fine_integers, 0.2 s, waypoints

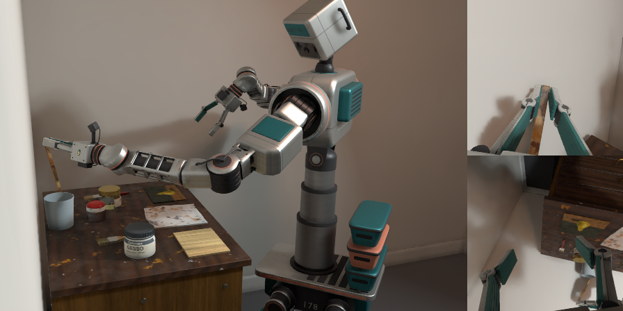R 524 35 1101, 55 38 -75, -80 50 -34, 106. L 766 663 1135, 99 4 10, 6 -98 -20, 15. Camera -426 1910 1547, 38 -88 -26, -91 -40 2
52391,3494,110140,-12961,20367,342,10588,76612,66290,113497,-19962,1608,-21882,1477

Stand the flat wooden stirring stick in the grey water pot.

52423,3515,110084,-12962,20370,346,10585,76591,66314,112936,-19995,1605,-21866,0
